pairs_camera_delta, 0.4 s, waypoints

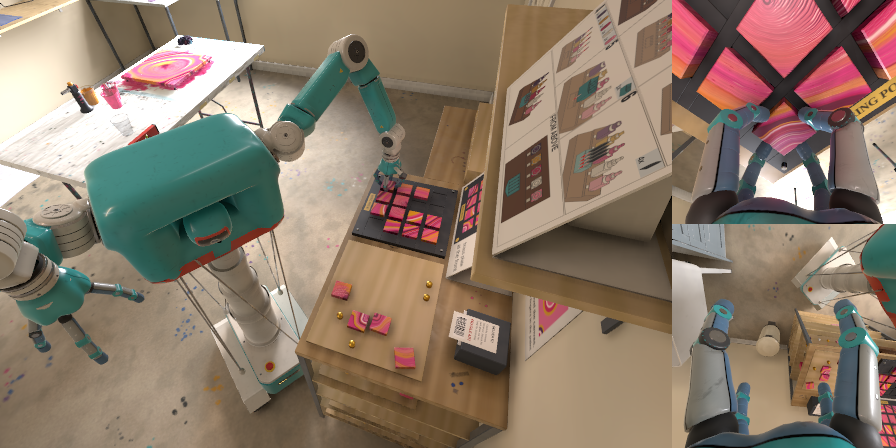R -400 159 558, 5 64 77, 83 -46 33, 126, tips 0 -73 123, 72 0 123, 0 72 123, -72 0 123. L 199 -152 1291, 6 65 76, -34 73 -60, 45, tips 0 30 123, 30 0 123, 0 -29 123, -29 0 123. Base. Camera 1781, -4 -64 -76

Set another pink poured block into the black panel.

R: position x=+0 y=+0 z=+0 | L: position x=+0 y=+2 z=+0 rotation rx=+1.1 ry=-0.4 rz=+0.3 grip=-1 thumb thumb_x=+0 thumb_y=+1 thumb_z=+0 index index_x=+1 index_y=+0 index_z=+0 middle middle_x=+0 middle_y=-1 middle_z=+0 ring ring_x=-1 ring_y=+0 ring_z=+0 | base forward=+0 left=+0 turn_left=+0.0
